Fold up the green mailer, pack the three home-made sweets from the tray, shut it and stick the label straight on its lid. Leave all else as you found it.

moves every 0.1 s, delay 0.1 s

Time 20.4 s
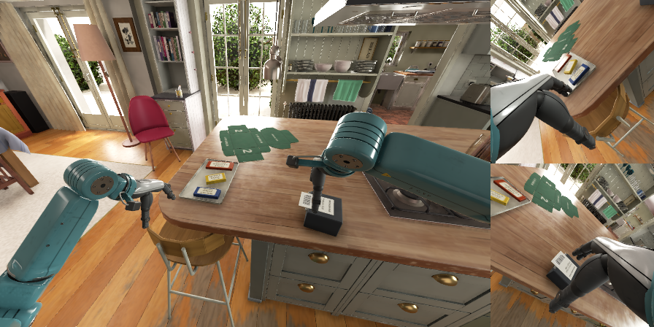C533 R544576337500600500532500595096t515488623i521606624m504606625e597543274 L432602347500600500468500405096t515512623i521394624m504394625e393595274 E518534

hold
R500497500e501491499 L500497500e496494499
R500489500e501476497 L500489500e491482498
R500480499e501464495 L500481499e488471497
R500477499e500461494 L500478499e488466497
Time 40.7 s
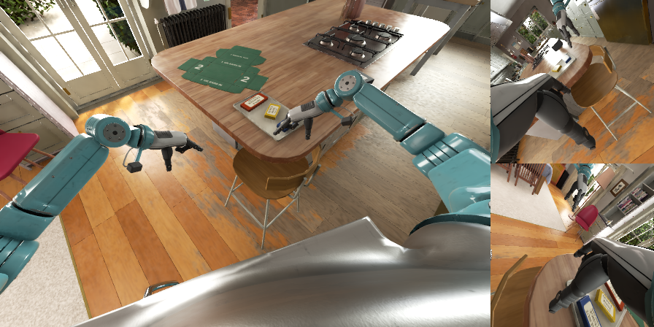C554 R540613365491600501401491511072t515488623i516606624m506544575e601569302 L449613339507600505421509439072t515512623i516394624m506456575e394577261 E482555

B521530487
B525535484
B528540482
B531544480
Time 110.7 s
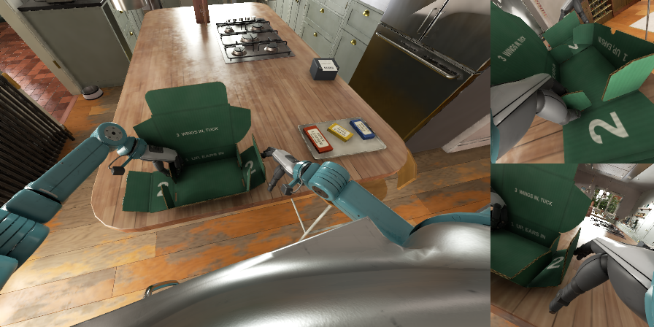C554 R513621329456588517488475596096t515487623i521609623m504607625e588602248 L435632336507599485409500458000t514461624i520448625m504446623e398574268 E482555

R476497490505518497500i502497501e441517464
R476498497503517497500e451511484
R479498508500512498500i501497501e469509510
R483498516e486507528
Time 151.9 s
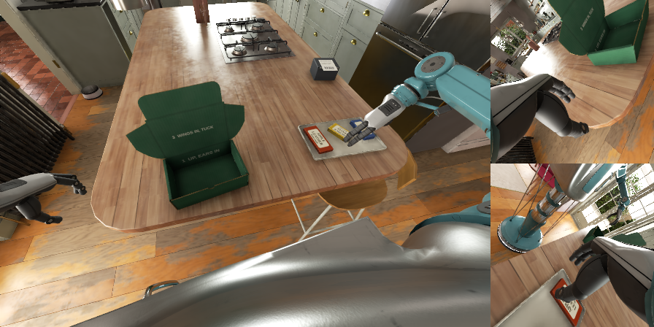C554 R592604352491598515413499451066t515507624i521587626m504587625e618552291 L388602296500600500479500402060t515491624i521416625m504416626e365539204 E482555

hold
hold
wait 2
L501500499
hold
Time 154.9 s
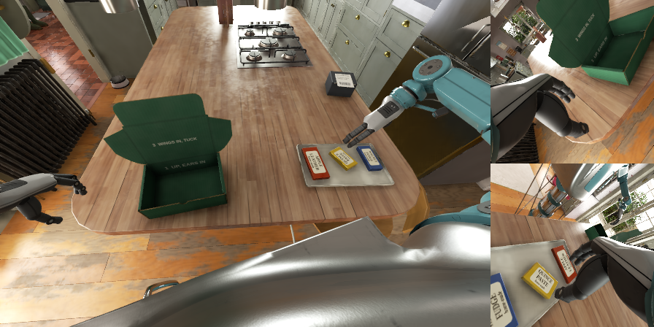C554 R592609353491598515413499451066t515507624i521587626m504587625e617555292 L388602296500600500479500402060t515491624i521416625m504416626e365539204 E482555

R500533502
R500522500
hold
hold
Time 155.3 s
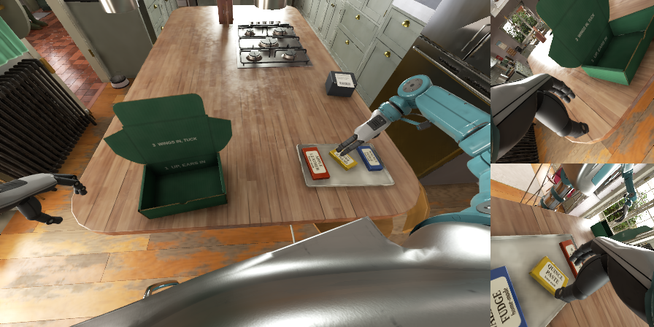C554 R592618353491598515413499451066t515507624i521587626m504587625e614559293 L388602296500600500479500402060t515491624i521416625m504416626e365539204 E482555

hold
hold
R499515499500501500500t500502500m500499500
R499528498500502500500t501506500i500498500m500498500
R499528499t500501500i500501500m501500500
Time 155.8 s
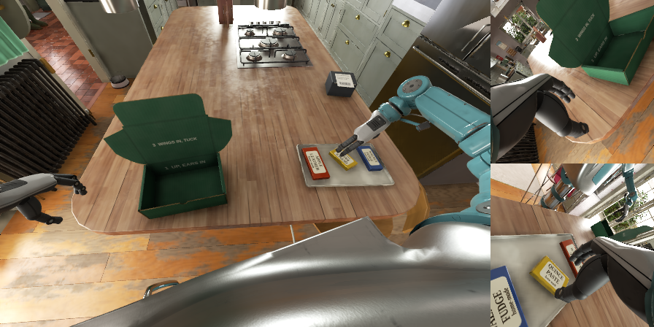C554 R592620353491598515413500451065t515507624i521587626m504587625e614560293 L388602296500600500479500402060t515491624i521416625m504416626e365539204 E482555

R500520500t500499500i500499500m500499500
R500515500
R500513499
R500508500
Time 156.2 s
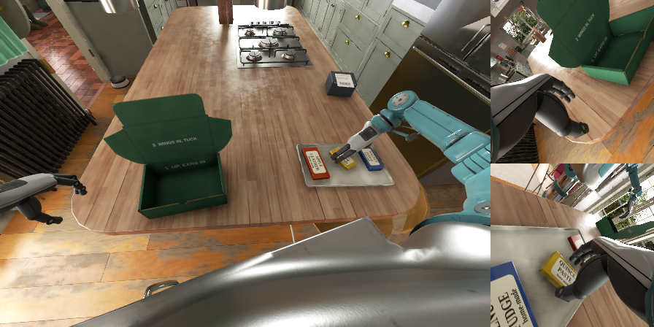C554 R591630353491598515412499452063t515508624i521586626m504586625e611565294 L388602296500600500479500402060t515491624i521416625m504416626e365539204 E482555

R500503500
hold
Rt500503500i500499500m500497500
Rt500505500i500496500m500495500
Rm500495500
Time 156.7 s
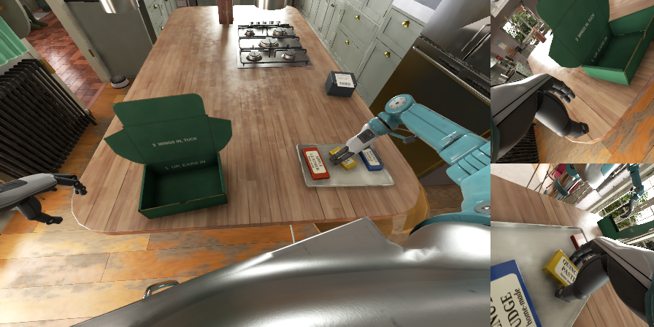C554 R591632353491598515412499452061t515509624i521586626m504584625e611565294 L388602296500600500479500402060t515491624i521416625m504416626e365539204 E482555

Rt500504500i500496500m500495500
Rt500504500i500496500m500495500
Rt500499500i500496500m500495500
Ri500495500m500495500
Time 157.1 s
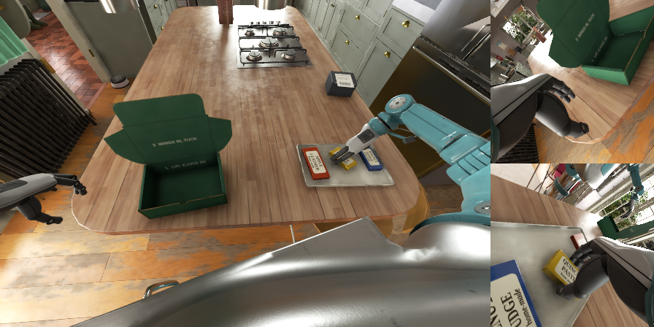C554 R591632353491598515412499452052t515513624i521581626m504578625e611565294 L388602296500600500479500402060t515491624i521416625m504416626e365539204 E482555

Ri500495500m501500500
Ri500495500m500501500
Ri500494500
Ri500494500
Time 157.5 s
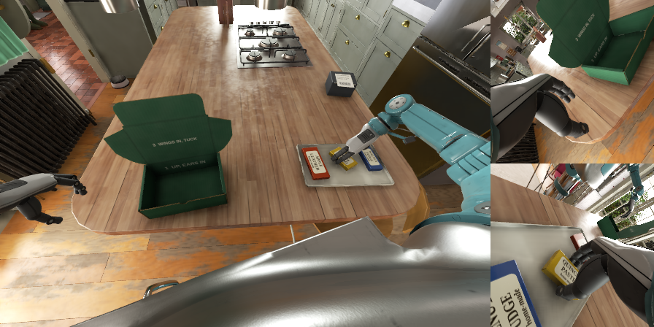C554 R591632353491598515412499452051t515511624i521576626m504578626e611565294 L388602296500600500479500402060t515491624i521416625m504416626e365539204 E482555

Rt500504500i500497500m500498500
Rt500508499i500496499m500497499
Rt501513499i500494498m500496499
hold
Rt501512499i500491498m500496499
Ri500491499
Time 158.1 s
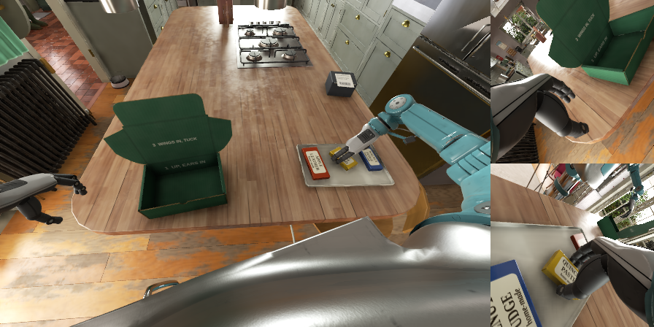C554 R591632353491598515412500452048t515513624i521575625m504576625e611565294 L388602296500600500479500402060t515491624i521416625m504416626e365539204 E482555

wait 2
R500489500
R500475500
R500458500500501500500
R497449499500502500500
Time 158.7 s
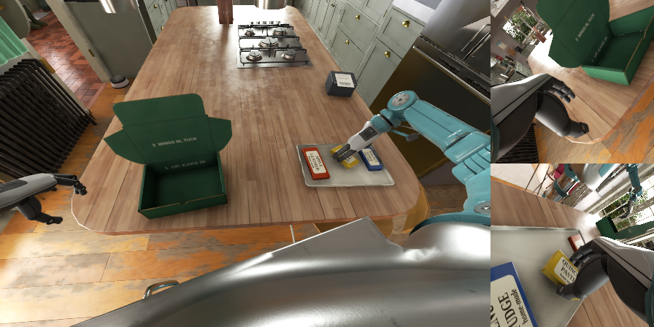C554 R591625353492599515412500453048t515513624i521575626m504576625e614561292 L388602296500600500479500402060t515491624i521416625m504416626e365539204 E482555

R487450497500503500500e515473493
R474459494500503500500e513475492
R460476490500503500500
R451490487500503501500
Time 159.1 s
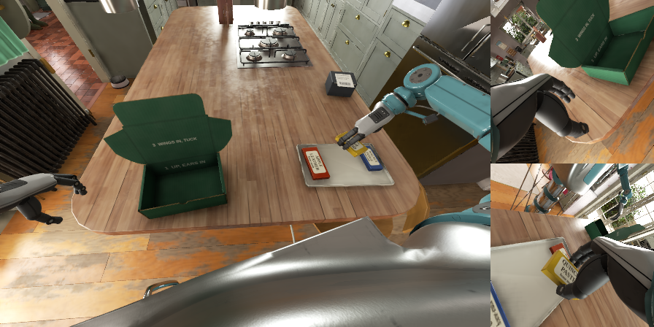C554 R584606351493599516410501456048t515512624i521575626m504576625e619551289 L388602296500600500479500402060t515491624i521416625m504416626e365539204 E482555

R447498486500502501500
R447500486500502501500
R446500487500503501500
R446499487500503501500
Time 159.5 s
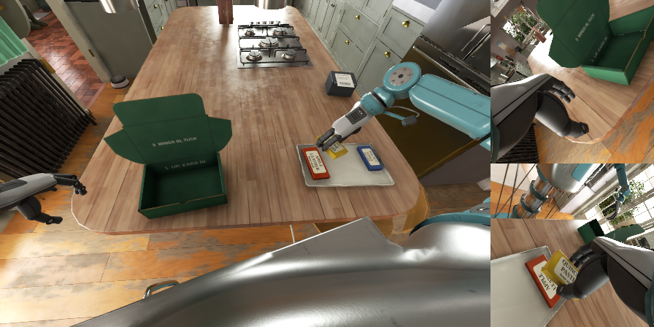C554 R565606346494599516409501459048t515513624i521575626m504576625e619553289 L388602296500600500479500402060t515491624i521416625m504416626e365539204 E482555

R447499487500503501500
R447499487
R447499486500502500500
R446499486500503500500
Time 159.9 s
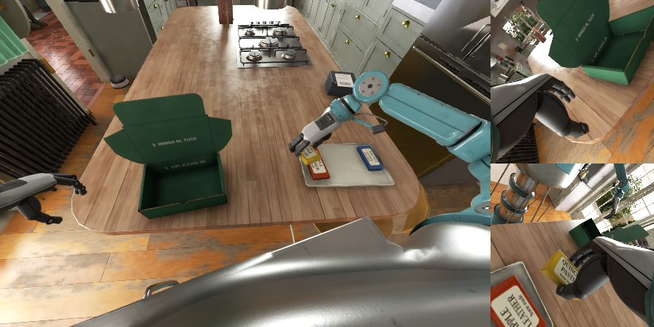C554 R540606340494599516407500463048t515513624i521575626m504576625e611563295 L388602296500600500479500402060t515491624i521416625m504416626e365539204 E482555

R446499486500503501500
R446499487500503501500
R447499488500503500500
R447499488500503500500
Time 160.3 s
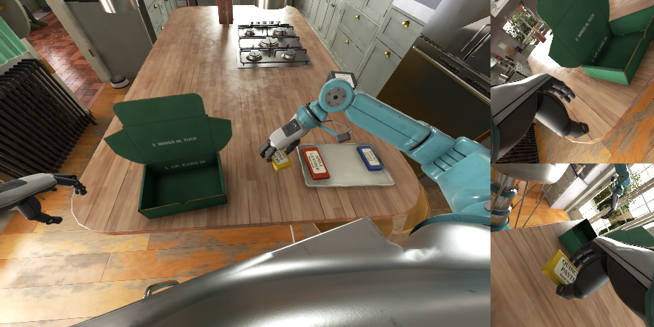C554 R517605335495599516406500467048t515513624i521575626m504576625e598572302 L388602296500600500479500402060t515491624i521416625m504416626e365539204 E482555

R446499489
R446499489500502501500
R446499490500503501500
R446499490500503500500
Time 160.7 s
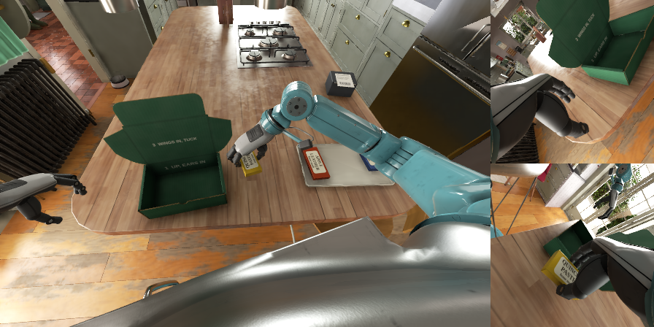C554 R495605330495599516404500470048t515513624i521575626m504576625e580579310 L388602296500600500479500402060t515491624i521416625m504416626e365539204 E482555

R446499490500503500500
R446499490
R446499490500502501500
R446499490501503501500
